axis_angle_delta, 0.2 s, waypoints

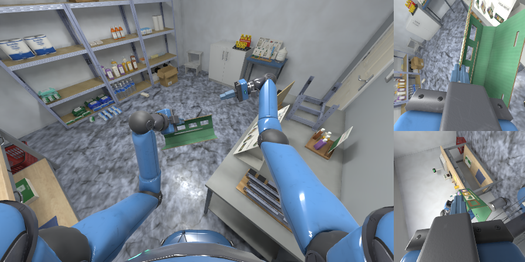R 702 -124 1221, -8 94 -34, -6 -34 -94, 0. L 558 84 1179, 67 -42 -61, -73 -22 -65, 2. Base. Camera 110 0 1601, 68 1 -74, 1 -100 0

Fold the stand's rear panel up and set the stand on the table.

right position: 0.0 0.1 0.0; rotation: 0.14 0.84 -0.53 0.6
left position: 0.0 0.1 0.0; rotation: -0.88 0.48 -0.01 0.3; gripper: 0.0
base: 0.4 1.8 -2.0
